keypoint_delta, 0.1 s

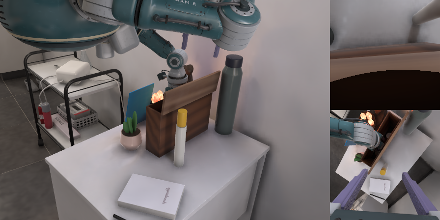R 108 245 809, -8 98 16, 95 12 -27, 80. L 65 547 913, 6 100 -5, -69 0 -72, 58. Camera 622, 2 48 88, 100 -4 0

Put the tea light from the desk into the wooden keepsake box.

L501467500
